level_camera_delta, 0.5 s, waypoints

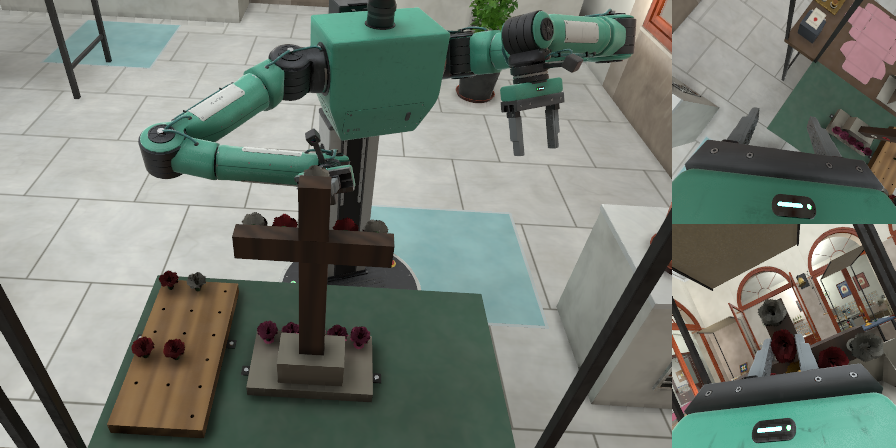R -9 593 784, -14 -41 -90, -96 26 3, 33. L 409 542 888, 20 87 -46, -92 0 -39, 72. Base. Camera 1845, 3 65 76, 100 -4 0

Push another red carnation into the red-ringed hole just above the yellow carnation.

R499501478500499500494 L500500500 B500500500
